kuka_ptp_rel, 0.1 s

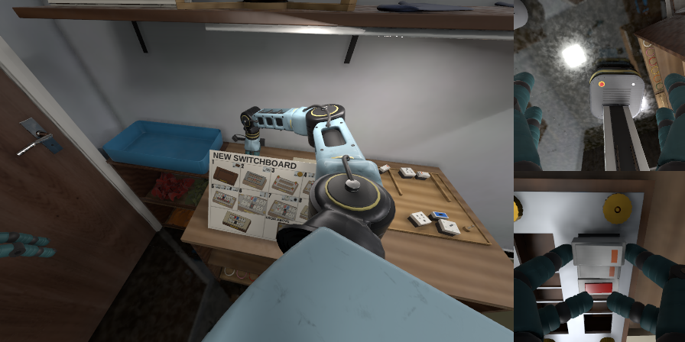R joints 80 71 -98 66 -87 72 -121, 469 -555 73, 0 -3 -100, 42 -91 3, 41, tips 19 -29 131, 19 28 131, -19 14 109, -19 -13 109. L joints 118 30 -115 84 -65 83 -42, 523 142 271, 0 0 -100, 0 -100 0, 112, tips 19 66 131, 19 -66 131, -19 -66 131, -19 66 131. Torso joints 702. Base. Head -54 46. Camera 101 -67 623, 40 -57 -72, -81 -58 0

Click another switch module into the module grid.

R: PTP_REL {A1 -0.13, A2 -0.19, A3 0.02, A4 -0.29, A5 0.08, A6 -0.08, A7 -0.11}
R: GRIP(25.7)
L: PTP_REL {A1 -0.04, A2 -0.08, A3 0.01, A4 -0.11, A5 0.01, A6 0.02, A7 -0.02}
